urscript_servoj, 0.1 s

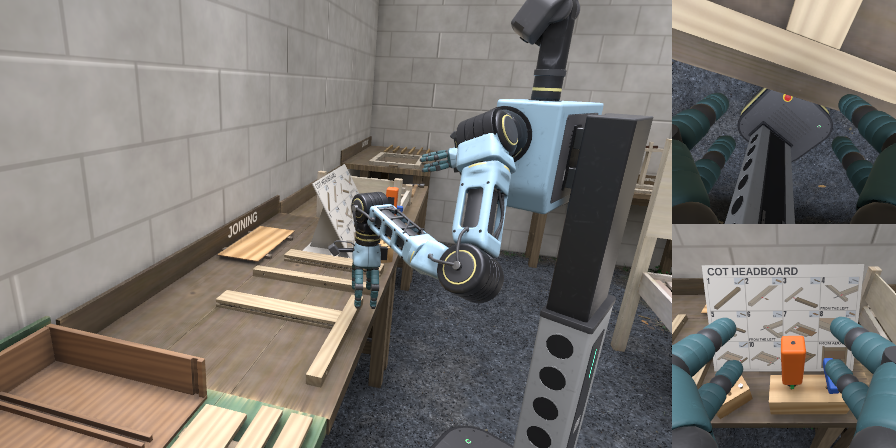R joints -27 60 19 124 78 -23 73, 519 -299 1114, 86 44 -28, 45 -89 0, 67, tips 19 -42 131, 19 41 132, -19 42 131, -19 -42 131. L joints -25 31 5 131 31 -103 152, 293 306 886, 0 0 -100, 70 -71 0, 78, tips 18 47 131, 19 -47 131, -19 -48 131, -19 47 131. Torso joints 796. Base. Camera -303 1081 1376, 64 -71 -31, -73 -68 4
servoj([-0.4701, 1.0529, 0.3317, 2.1625, 1.3669, -0.3968, 1.2789]) # right
rq_move(102) # right
set_thumb([0.019, -0.042, 0.131]) # right
set_index([0.019, 0.041, 0.132]) # right
set_middle([-0.019, 0.042, 0.131]) # right
set_ring([-0.019, -0.042, 0.131]) # right
servoj([-0.4287, 0.5428, 0.0870, 2.2898, 0.5414, -1.8004, 2.6460]) # left
rq_move(76) # left
set_thumb([0.018, 0.047, 0.131]) # left
set_index([0.019, -0.047, 0.131]) # left
set_middle([-0.019, -0.048, 0.131]) # left
set_ring([-0.019, 0.047, 0.131]) # left
set_torso([0.796])
set_base([0.000, 0.000, 0.0000])

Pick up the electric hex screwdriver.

servoj([-0.4748, 1.0487, 0.3358, 2.1639, 1.3661, -0.3942, 1.2751]) # right
rq_move(101) # right
set_index([0.019, 0.042, 0.132]) # right
rq_move(75) # left
set_index([0.019, -0.048, 0.131]) # left
set_ring([-0.019, 0.048, 0.131]) # left
set_base([0.000, 0.000, -0.0001])
